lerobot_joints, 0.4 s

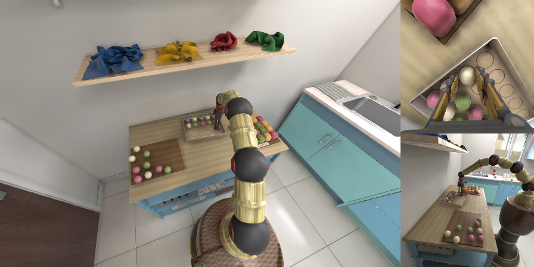R joints 16 48 21 56 0 55 -65, 758 -209 891, -1 1 -100, -75 66 1, 42. Torso joints 256. Base. Camera 56 166 1742, 60 -19 -77, -29 -96 0
{"j1.pos": 16.2, "j2.pos": 48.2, "j3.pos": 20.7, "j4.pos": 56.0, "j5.pos": 0.3, "j6.pos": 55.2, "j7.pos": -65.3, "grip.pos": 32, "t1.pos": 255.5, "forward.pos": 0.0, "left.pos": 0.0, "turn_left.pos": 0.0}

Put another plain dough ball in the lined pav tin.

{"j1.pos": 16.2, "j2.pos": 48.5, "j3.pos": 20.8, "j4.pos": 55.9, "j5.pos": 0.3, "j6.pos": 55.0, "j7.pos": -65.4, "grip.pos": 39, "t1.pos": 255.6, "forward.pos": 0.0, "left.pos": 0.0, "turn_left.pos": 0.0}
